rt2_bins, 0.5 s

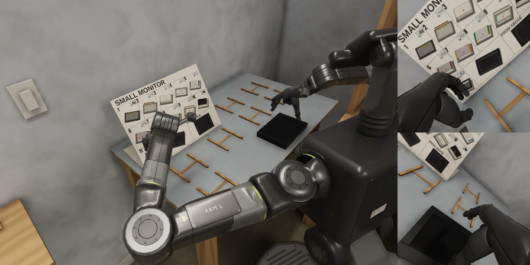R 424 -120 101, 3 1 -100, 93 36 3, 96, tips 15 -12 123, 24 104 125, 6 106 125, -10 40 66, -21 39 60. L 438 421 102, 0 -1 -100, -99 -17 1, 25, tips 15 -27 124, 24 -66 125, 6 -67 125, -10 -40 66, -21 -39 59. Base. Camera -223 548 706, 73 -30 -62, -43 -90 -7

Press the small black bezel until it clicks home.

0 131 78 152 127 133 128 0 128 128 128 128 128 128 128 128 128 128 128 128 128 128 128 128 128 128 128 128 128 191 128 128 128 128 128 128 128 128 128 128 128 128 128 128 128 128 128 128
